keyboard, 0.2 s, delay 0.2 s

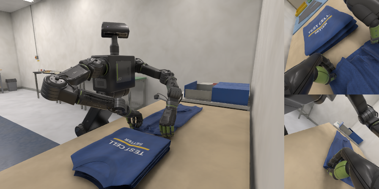R -51 384 911, 12 97 21, 53 -24 81, 2, tips 15 36 124, 21 53 126, 4 54 126, -12 54 122, -27 55 109. L 126 385 809, 11 98 17, 53 -21 82, 4, tips 16 -36 125, 21 -58 126, 4 -54 126, -12 -54 122, -28 -56 109. Base. Camera 1202, 0 21 98, 100 0 0

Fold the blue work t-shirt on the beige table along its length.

R> x2 thumb 0 3 1 middle 0 -1 0 ring 0 -2 0 L> x4 thumb 0 -4 0 index 0 5 0 middle 0 1 -1 ring 0 1 0 little 1 1 0
